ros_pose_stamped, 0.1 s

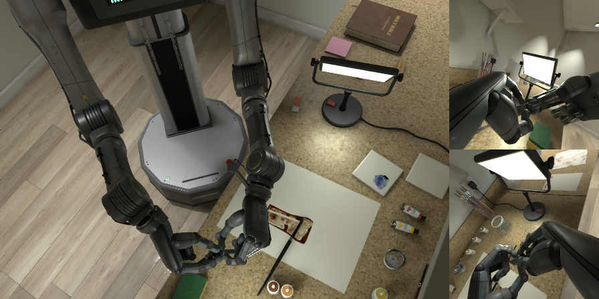R 794 33 1062, 4 82 -56, 79 -37 -48, 0, tips 19 51 147, 28 71 150, 7 60 146, -12 51 67, -26 49 60. L 805 48 1041, 37 -80 -47, -91 -21 -35, 5, tips 22 -39 128, 22 -69 129, 8 -53 75, -12 -51 66, -26 -50 60. Camera 1012 84 1936, -48 4 -88, 23 97 -9
right_pose: {position: {x: 0.7936, y: 0.0327, z: 1.0619}, orientation: {x: -0.797, y: -0.384, z: -0.224, w: 0.410}}
right_gripper: {position: 0.0000}
right_thumb: {thumb_x: 0.0189, thumb_y: 0.0508, thumb_z: 0.1466}
right_index: {index_x: 0.0285, index_y: 0.0711, index_z: 0.1496}
right_middle: {middle_x: 0.0066, middle_y: 0.0604, middle_z: 0.1462}
right_ring: {ring_x: -0.0121, ring_y: 0.0511, ring_z: 0.0666}
right_little: {little_x: -0.0261, little_y: 0.0495, little_z: 0.0604}
left_pose: {position: {x: 0.8051, y: 0.0476, z: 1.0409}, orientation: {x: 0.612, y: -0.600, z: 0.482, w: 0.183}}
left_gripper: {position: 0.0047}
left_thumb: {thumb_x: 0.0218, thumb_y: -0.0387, thumb_z: 0.1284}
left_index: {index_x: 0.0218, index_y: -0.0692, index_z: 0.1293}
left_middle: {middle_x: 0.0079, middle_y: -0.0532, middle_z: 0.0749}
left_ring: {ring_x: -0.0121, ring_y: -0.0512, ring_z: 0.0665}
left_little: {little_x: -0.0263, little_y: -0.0498, little_z: 0.0604}

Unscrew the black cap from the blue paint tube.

right_pose: {position: {x: 0.7937, y: 0.0306, z: 1.0610}, orientation: {x: -0.691, y: -0.548, z: -0.316, w: 0.350}}
right_thumb: {thumb_x: 0.0206, thumb_y: 0.0639, thumb_z: 0.1412}
right_index: {index_x: 0.0255, index_y: 0.0556, index_z: 0.1436}
right_middle: {middle_x: 0.0069, middle_y: 0.0620, middle_z: 0.1473}
right_ring: {ring_x: -0.0123, ring_y: 0.0513, ring_z: 0.0665}
right_little: {little_x: -0.0252, little_y: 0.0486, little_z: 0.0609}
left_pose: {position: {x: 0.8054, y: 0.0471, z: 1.0406}, orientation: {x: 0.612, y: -0.600, z: 0.482, w: 0.183}}
left_gripper: {position: 0.0000}
left_thumb: {thumb_x: 0.0220, thumb_y: -0.0465, thumb_z: 0.1247}
left_index: {index_x: 0.0230, index_y: -0.0622, index_z: 0.1262}
left_middle: {middle_x: 0.0079, middle_y: -0.0524, middle_z: 0.0755}
left_ring: {ring_x: -0.0123, ring_y: -0.0515, ring_z: 0.0661}
left_little: {little_x: -0.0254, little_y: -0.0489, little_z: 0.0610}
